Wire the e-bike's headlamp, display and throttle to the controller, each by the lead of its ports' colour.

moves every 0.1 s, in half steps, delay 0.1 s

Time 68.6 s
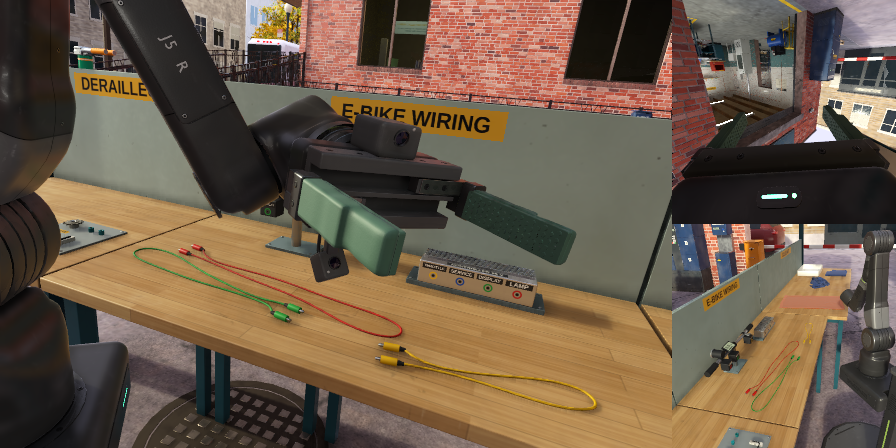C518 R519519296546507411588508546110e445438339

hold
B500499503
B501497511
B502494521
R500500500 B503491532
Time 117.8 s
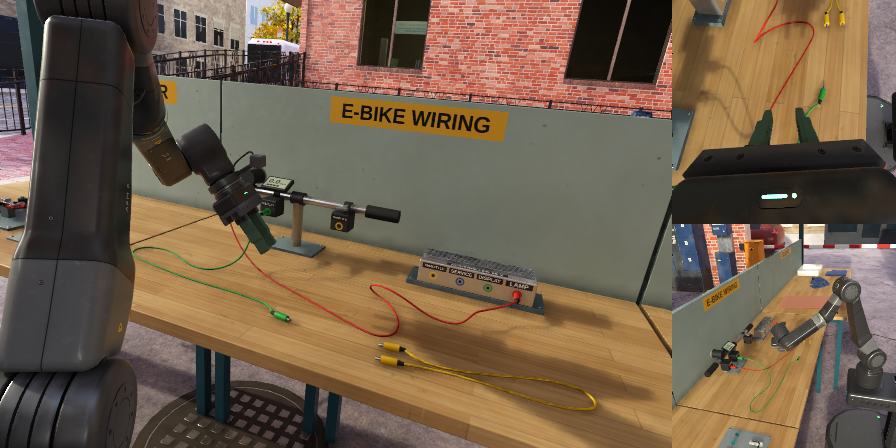C518 R474580443559579485475500403033e435484375

R515536433498534501500
R516544435500530500500
R515548442500522500500
R508540456500514500500
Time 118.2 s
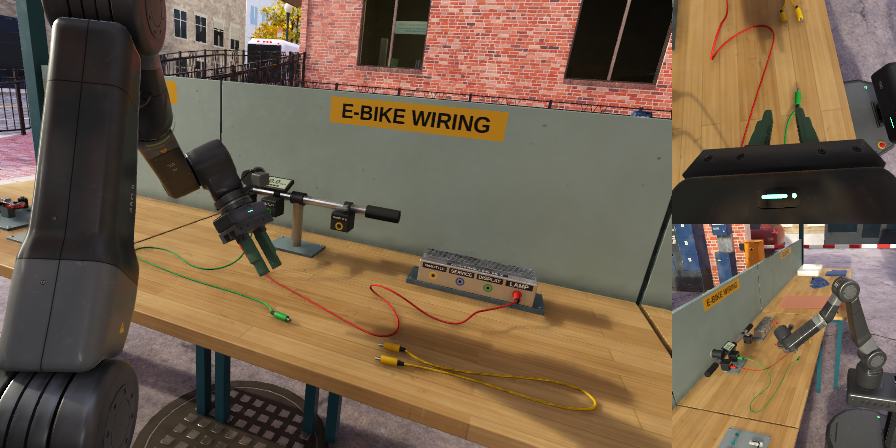C518 R477588430554579472453500412033e437484376

R504526471500508500500
R502512486
R502504495
R501500497
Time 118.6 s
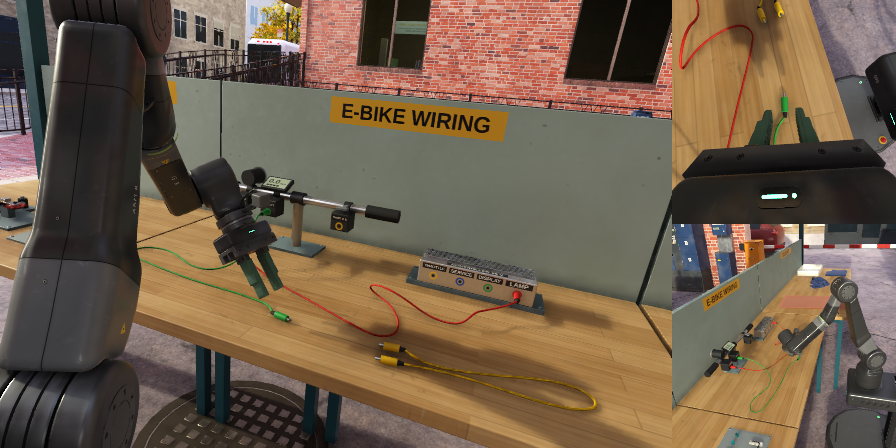C518 R478593425552579469449500414033e437484377

hold
hold
hold
R508512494501502502500
R516524488501504502500
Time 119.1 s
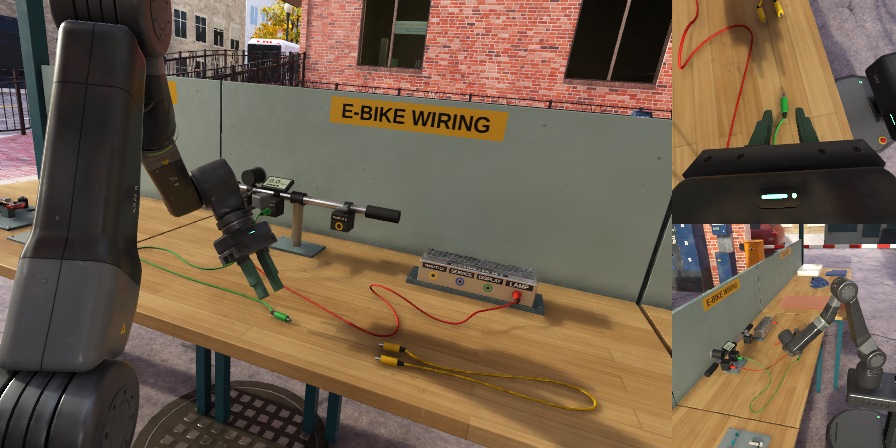C518 R479594425552580469448500414033e437485377

R522534485500506500500
R522536485
R518530487500502500500
R511522490
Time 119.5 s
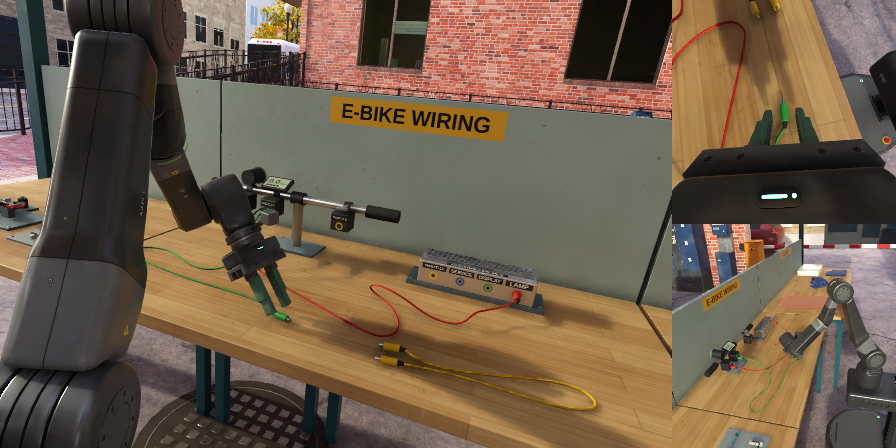C518 R483601422551580467446500416033e440487381

hold
R501502497
hold
hold
R501498497500500500468
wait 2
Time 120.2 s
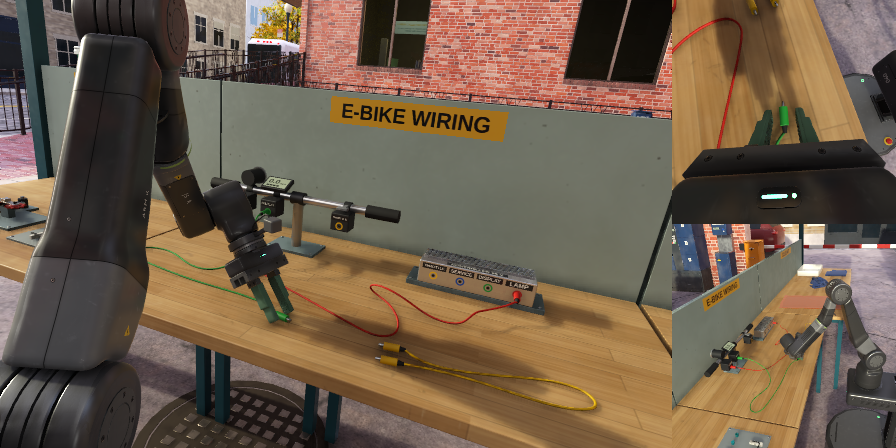C518 R484603421551580467446500416033e440487382

hold
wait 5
R500500500
hold
hold
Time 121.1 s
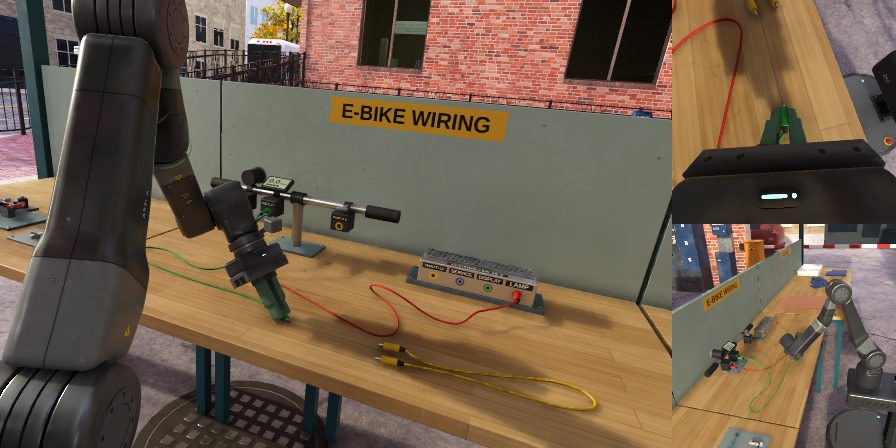C518 R484603421551580467446500416012e440487382

hold
R496480502500498500500
R495456504500492500500
R505432506503484501500
R522424510501476502500
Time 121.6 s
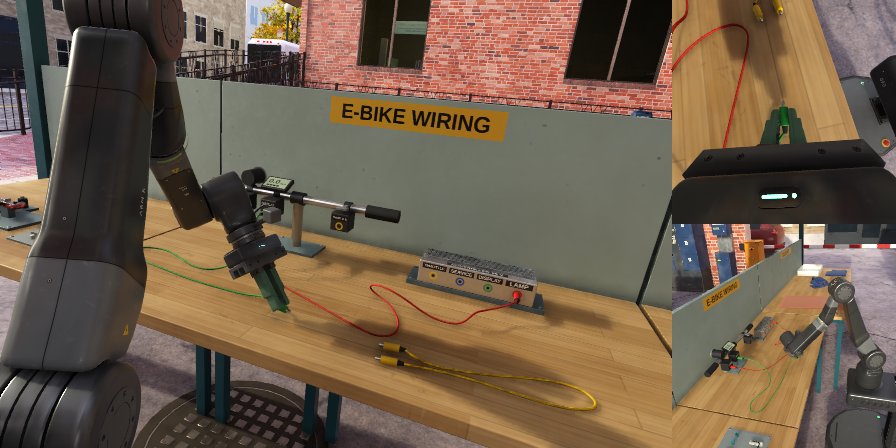C518 R484592423553580472453500412012e440484376

R548444509502470504500
R571472507503464505500
R582492506503462507500
R582498506502462510500
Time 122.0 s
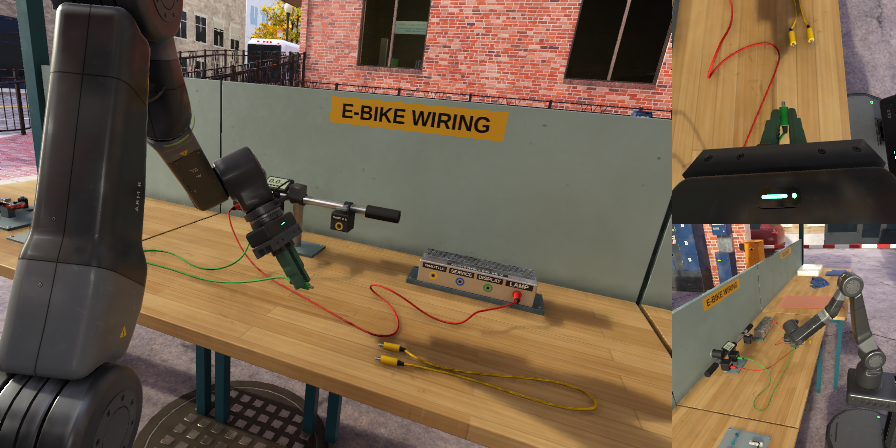C518 R497587425554583485474500403012e444480366

R582500506502462510500
R582500506502462510500
R581502504502462510500
R582500506500462509500
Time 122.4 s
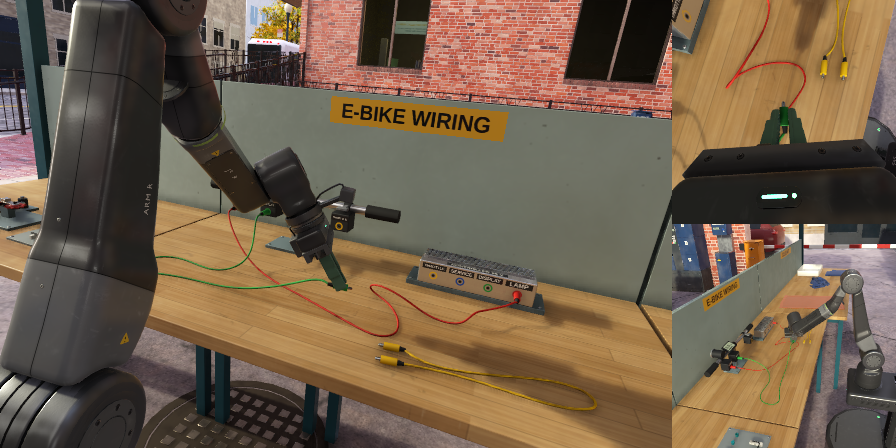C518 R515587426549587501502500400012e451479363

R584500505499462507500
R584500505500460504500
R583498503501460502500
R583498503501460497500
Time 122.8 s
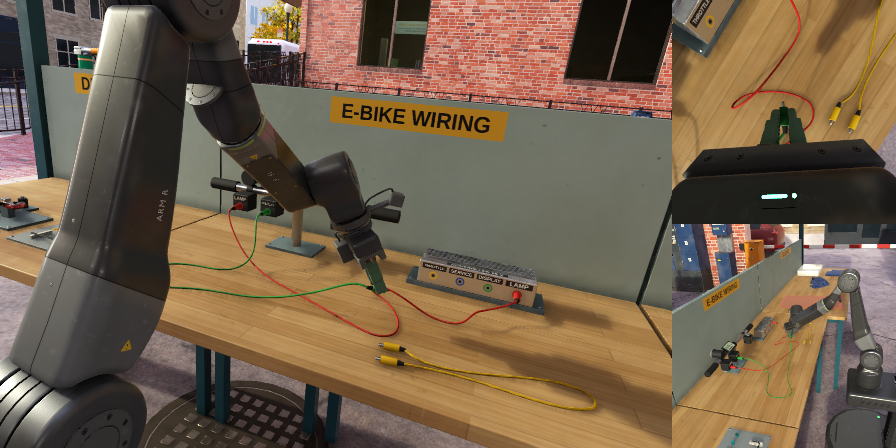C518 R535587427543589516534501406012e459481363

R586498504502462495500
R584498505503462492500
R582498506505462491500
R582496506507462490500
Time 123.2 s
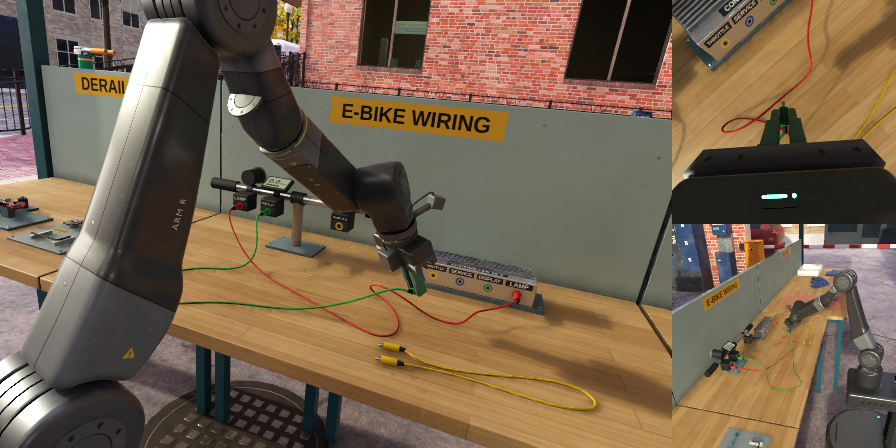C518 R553588429541586531559501419012e469483365

R581496504507462490500
R579496505507462490500
R579496505507462492500
R579498508507460492500
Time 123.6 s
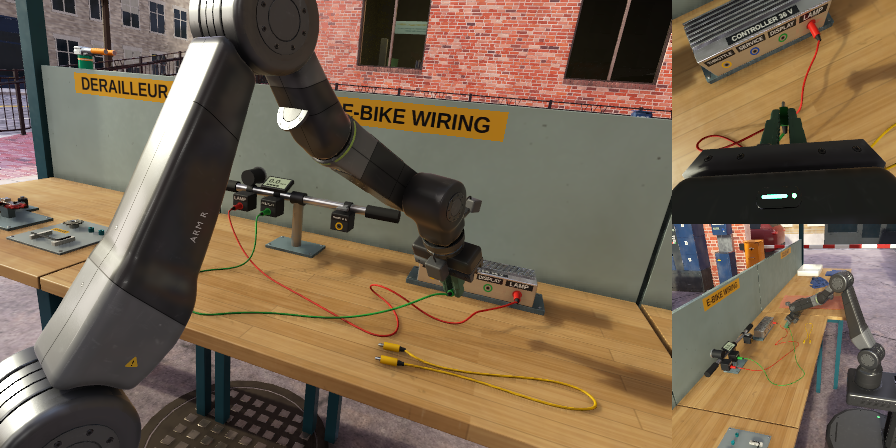C518 R571587430535582546579501438012e480488365

R575506514506460495500
R568518523505464496500
R550534536503472497500
R531542547502482499500
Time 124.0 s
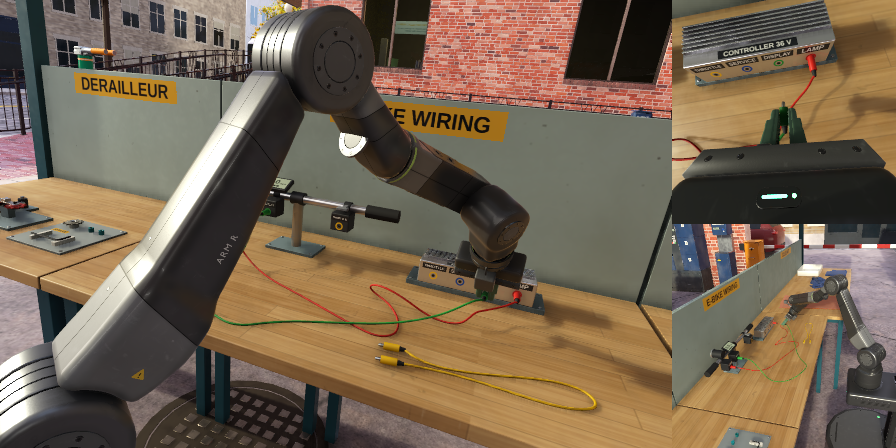C518 R584592435526580555590500457012e495497369

R518530543500490500500
R510512531
R505500515
hold
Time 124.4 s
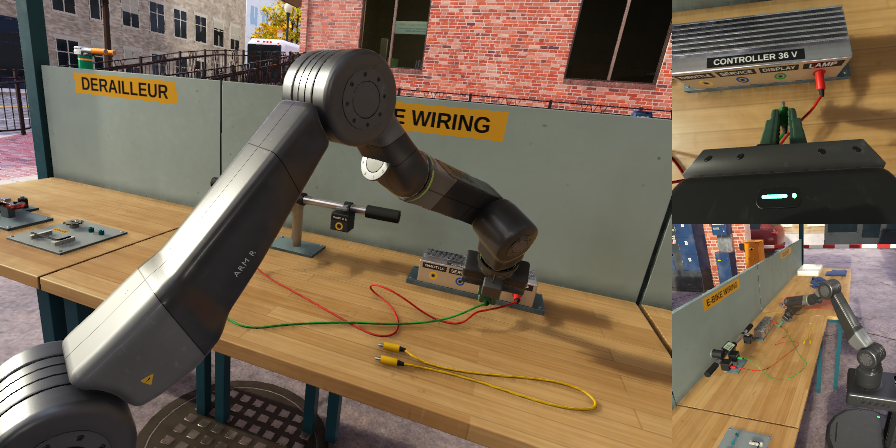C518 R587596442523580556592500461012e500503373

R498496501
hold
R498498501
hold
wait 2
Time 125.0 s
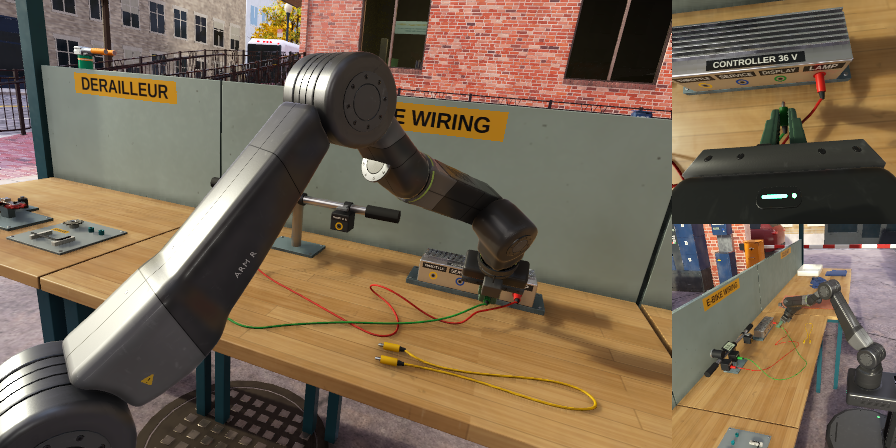C518 R587596443523580556592500461012e500503374

hold
hold
R496496500
hold
R496496500
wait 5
R505498515
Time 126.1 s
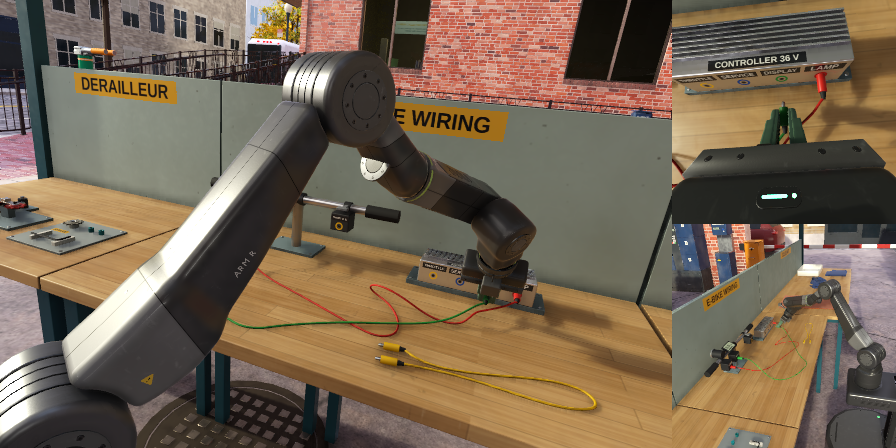C518 R587596443523580556592500461012e500503374

R513498532
R513500538
R512498530
R507496521
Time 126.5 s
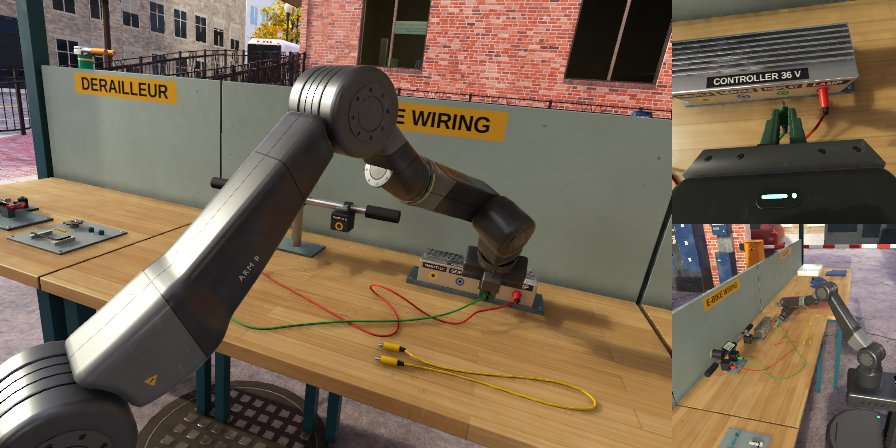C518 R590596450523580556592500461012e502507378

R506496517
R505498515
R506498517
R508498523
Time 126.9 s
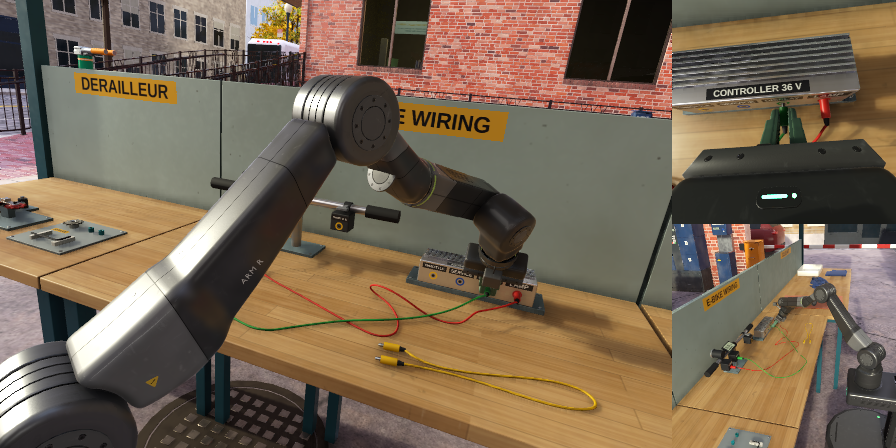C518 R591596452522581555592501462012e503509379

R510498526
R510498526
hold
hold
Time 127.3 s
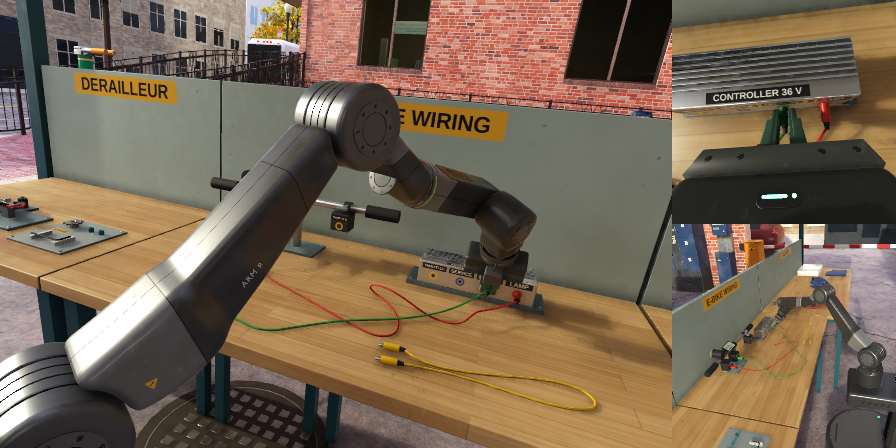C518 R591596453522581554592501462012e503511381

hold
R501498506
R497498497
R496498495
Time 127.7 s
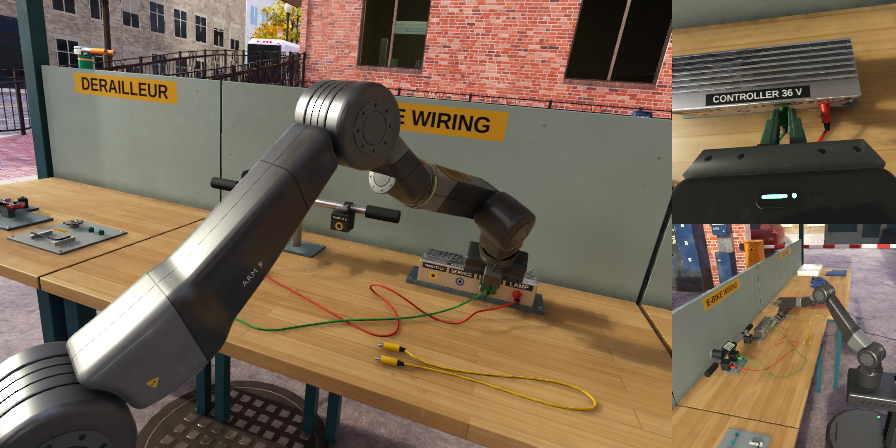C518 R591596453523580555592500461012e503510380

hold
hold
R497498497500500500521
hold
hold
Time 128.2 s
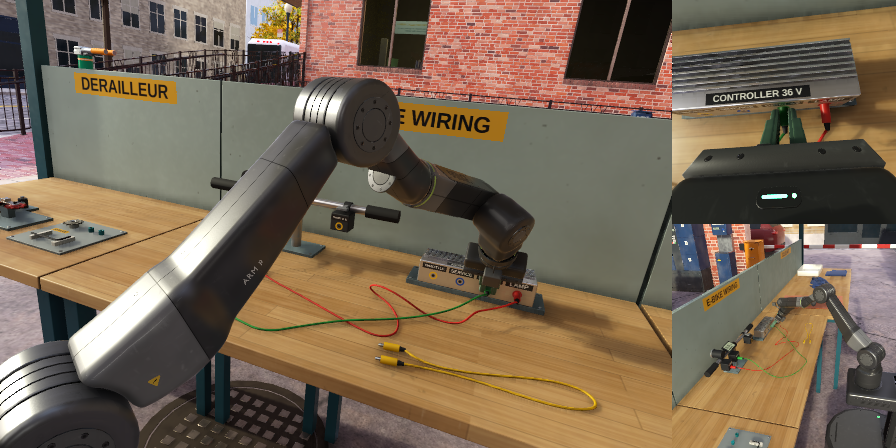C518 R591596453523580556592500461022e503509380

R497496497
hold
hold
hold
